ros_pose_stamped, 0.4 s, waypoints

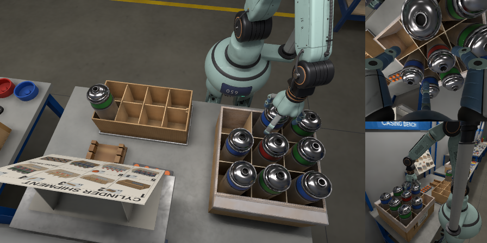R 353 117 370, 0 -1 -100, 88 48 0, 114, tips 0 -65 147, 57 32 147, -56 32 147. Base. Camera 792 -156 1083, -47 -7 -88, -16 99 0
pose: {position: {x: 0.3532, y: 0.1172, z: 0.3696}, orientation: {x: 0.509, y: 0.861, z: -0.004, w: 0.003}}
gripper: {position: 0.1140}
thumb: {thumb_x: 0.0000, thumb_y: -0.0649, thumb_z: 0.1470}
index: {index_x: 0.0566, index_y: 0.0324, index_z: 0.1467}
middle: {middle_x: -0.0562, middle_y: 0.0325, middle_z: 0.1470}
base: {forward: 0.0000, left: 0.0000, turn_left: 0.000}

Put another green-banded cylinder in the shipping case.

pose: {position: {x: 0.2914, y: 0.2698, z: 0.3632}, orientation: {x: 0.583, y: 0.813, z: 0.001, w: 0.000}}
thumb: {thumb_x: 0.0000, thumb_y: -0.0651, thumb_z: 0.1469}
index: {index_x: 0.0566, index_y: 0.0325, index_z: 0.1467}
middle: {middle_x: -0.0559, middle_y: 0.0323, middle_z: 0.1470}
